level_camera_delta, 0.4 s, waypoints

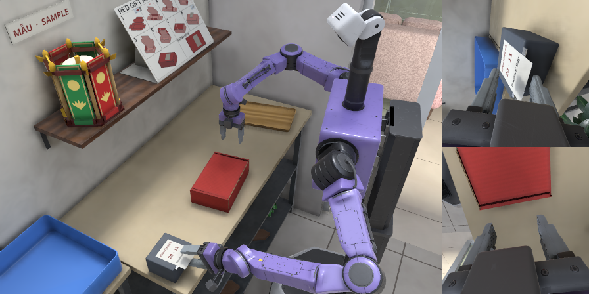R 13 982 1270, 0 100 0, -92 0 39, 66. L -137 1056 743, -81 43 40, 38 91 -18, 50. Base. Camera 1947, -2 63 78, 100 3 0

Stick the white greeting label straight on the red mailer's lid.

R500500500 L501500500500500500460 B500500500
